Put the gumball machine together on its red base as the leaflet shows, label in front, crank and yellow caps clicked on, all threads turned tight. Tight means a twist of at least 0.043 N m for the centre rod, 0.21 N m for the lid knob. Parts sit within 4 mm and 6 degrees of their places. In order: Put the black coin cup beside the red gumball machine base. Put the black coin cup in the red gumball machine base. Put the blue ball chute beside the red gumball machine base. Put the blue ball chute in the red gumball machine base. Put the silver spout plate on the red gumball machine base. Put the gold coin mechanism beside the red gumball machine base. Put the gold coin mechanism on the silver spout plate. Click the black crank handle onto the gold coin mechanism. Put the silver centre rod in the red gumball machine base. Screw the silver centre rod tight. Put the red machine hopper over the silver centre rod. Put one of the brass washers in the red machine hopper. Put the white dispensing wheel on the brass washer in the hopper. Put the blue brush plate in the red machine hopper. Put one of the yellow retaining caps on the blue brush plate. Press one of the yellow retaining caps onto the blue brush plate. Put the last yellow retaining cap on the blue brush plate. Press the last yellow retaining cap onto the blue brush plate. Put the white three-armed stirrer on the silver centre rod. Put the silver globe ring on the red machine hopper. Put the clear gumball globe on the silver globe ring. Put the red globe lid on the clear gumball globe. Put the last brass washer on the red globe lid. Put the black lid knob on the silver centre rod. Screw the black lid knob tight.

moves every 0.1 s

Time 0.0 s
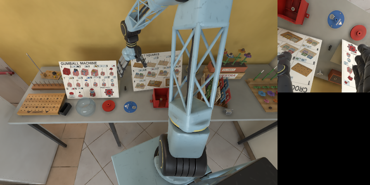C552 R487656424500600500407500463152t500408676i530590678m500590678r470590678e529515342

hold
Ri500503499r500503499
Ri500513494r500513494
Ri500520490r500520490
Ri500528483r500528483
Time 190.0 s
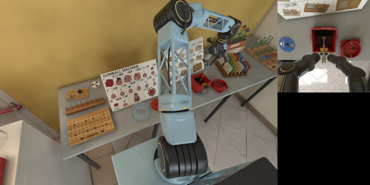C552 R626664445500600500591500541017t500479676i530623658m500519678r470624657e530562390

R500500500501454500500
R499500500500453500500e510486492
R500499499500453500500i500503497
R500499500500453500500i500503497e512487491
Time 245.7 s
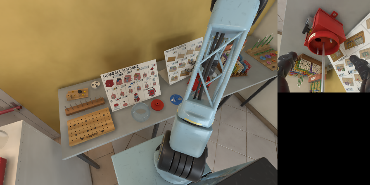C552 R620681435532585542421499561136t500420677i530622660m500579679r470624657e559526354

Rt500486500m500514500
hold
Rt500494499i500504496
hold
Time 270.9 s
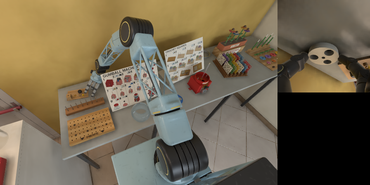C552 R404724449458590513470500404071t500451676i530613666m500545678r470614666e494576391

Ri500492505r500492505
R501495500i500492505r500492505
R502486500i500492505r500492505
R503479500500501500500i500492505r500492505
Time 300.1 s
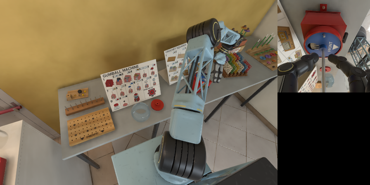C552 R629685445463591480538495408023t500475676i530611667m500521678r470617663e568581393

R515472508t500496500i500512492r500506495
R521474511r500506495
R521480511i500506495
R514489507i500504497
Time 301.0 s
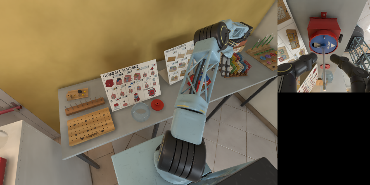C552 R637675449463591480538495408030t500472676i530625657m500526678r470623658e577583391

Rt500470507m500530506
Rt500449504m500549503
Rt500446497m500549497
Rt500460494m500538494
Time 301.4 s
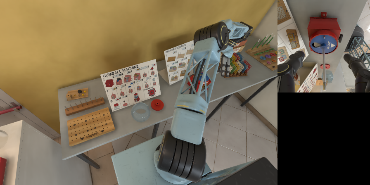C552 R637675449463591480538495408117t500430682i530625657m500570683r470623659e577583391

Rt500479494
Rt500490496
Rm500502499
R500497500t500499499m500499500r500502498
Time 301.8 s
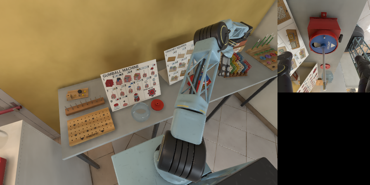C552 R637675449463591480538495408152t500409677i530625657m500590678r470623659e577583391

R499484500t500504500m500495500
R496469499t500507500m500492500e493486498
R486455497t500510499m500490499
R472451494t500510499m500490499
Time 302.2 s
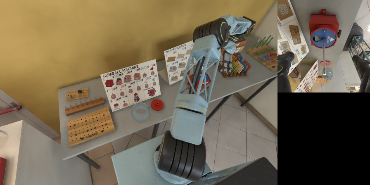C552 R635664449463591480538496407142t500416677i530625657m500581679r470622659e573577390

R457455491500499500500t500509499m500490499
R445465487501497500500t500507500m500490500
R437475487504489501500t500506500m500490500
R434482486508480502500t500506500m500489501
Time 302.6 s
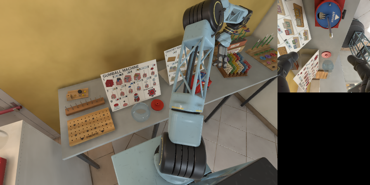C552 R615649445464591482543499410120t500425676i530625657m500569678r470622659e555557384

R433487487511475502500t500507499m500489500e448454474
R432490487512473501500t500508500m500488500e451457471
R432492488511472501500t500508500m500489500e456460467
R432494488511472501500t500508500m500489500e462464465
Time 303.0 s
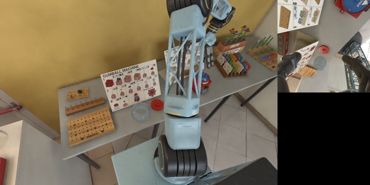C552 R587645440468594485573514433099t500433676i530625657m500555678r470622659e535538372

R433495489511472501500t500509500m500489496
R432496490511472500500t500509500m500488490
R432497491510472500500t500510500m500488486
R432498491510472500500t500509500m500490486
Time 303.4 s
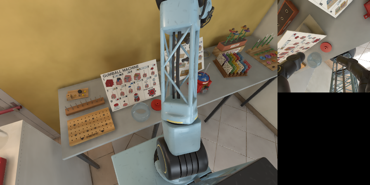C552 R559643436474596488593522470073t500443676i530625657m500539669r470622659e522525357

R433498492510471500500t500509498m500490491
R432498492509471500500t500509494m500490496
R432499492509472499500t500511489m500490499
R432500493509472499500t500511486m500494500
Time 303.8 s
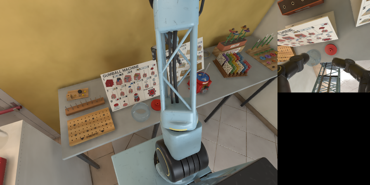C552 R532643433479597491597522513049t500455671i530625657m500527660r470622659e515518344

R432501493509472499500t500510487m500495500
R433502492508471499500t500510492m500495500
R432502493507471498500t500508496m500496500
R432503493507471498500t500507499
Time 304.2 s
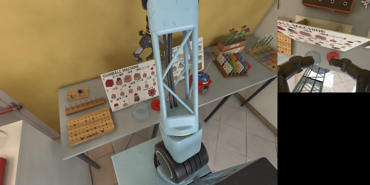C552 R504644430484599495583516554030t500468657i530625657m500521660r470622659e508514335

R432503494507471498500t500506500e480500490
R433504494507471498500t500506501e478502492
R433505494506471498500
R433507494506471497500t500505500
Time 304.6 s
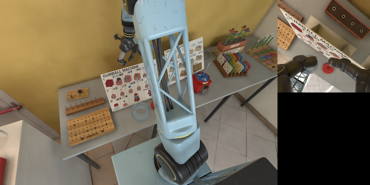C552 R476645428489599499554507584023t500474658i530625657m500520660r470622659e500515332

R433508495506471497500t500501499m500497499r500502498
R433510495505471497500t500503498i500497503m500493497r500499500
R433512495505471496500t500502500i500500499m500501500r500503497
R434514495504471496500i500501499m500503501
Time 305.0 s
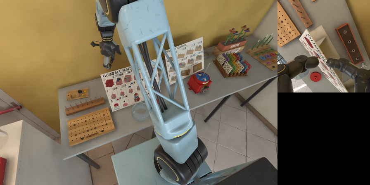C552 R448650426495600502514498599016t500477657i530623659m500516658r470619662e489519334

R434518495504471496500i500502498r500503497
R437522496504471496500r500503497
R440529497504471496500
R444536497503471495500r500503497
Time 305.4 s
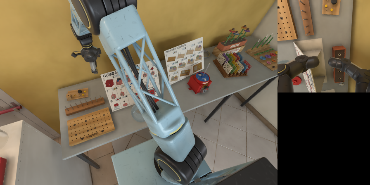C552 R422658425500600506472494596019t500478658i530624657m500520660r470618663e476528338

R450544498502471495500
R455550500502471495500r500503497
R463554502502473495500
R469555503502476495500
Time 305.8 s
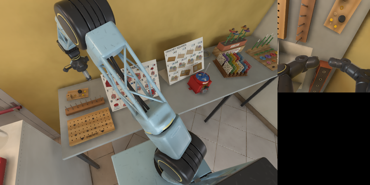C552 R403678425506599509436496576019t500478658i530624657m500520660r470616664e461544345

R475550503502482497500
R480544503501488498500r500506495
R484539503
R485539504
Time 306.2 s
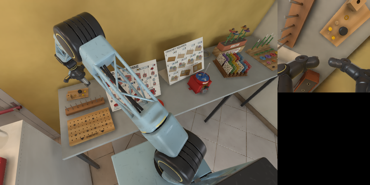C552 R393697426508599511422499562019t500478658i530624657m500520660r470617663e451559351

R484538504r500505496
R484537503r500505496
R485535503r500505496
R487532503r500504496
